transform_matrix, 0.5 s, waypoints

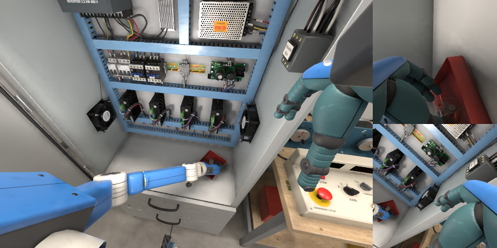R 293 -94 1336, 0 0 -100, 100 0 0, 96, tips 15 -12 123, 21 106 124, 4 106 125. L 590 -18 734, 74 4 -67, -6 100 0, 38, tips 15 -20 125, 21 -74 125, 4 -73 125. Base. Camera 133 18 1492, 69 17 -70, 24 -97 0
right matrix: 0.000 1.000 -0.004 0.293 1.000 0.000 0.003 -0.094 0.003 -0.004 -1.000 1.336; gripper: 0.096; thumb: 0.015 -0.012 0.123; index: 0.021 0.106 0.124; middle: 0.004 0.106 0.125
left matrix: -0.667 -0.057 0.743 0.590 -0.041 0.998 0.040 -0.018 -0.744 -0.004 -0.669 0.734; gripper: 0.038; thumb: 0.015 -0.020 0.125; index: 0.021 -0.074 0.125; middle: 0.004 -0.073 0.125
base: 0.000 0.000 0.000

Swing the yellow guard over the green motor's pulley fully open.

right matrix: 0.000 1.000 -0.002 0.292 1.000 0.000 0.001 -0.093 0.001 -0.002 -1.000 1.336
left matrix: -0.671 -0.048 0.740 0.517 -0.037 0.999 0.032 -0.021 -0.741 -0.006 -0.672 0.833; gripper: 0.037; index: 0.021 -0.073 0.125; middle: 0.004 -0.074 0.125
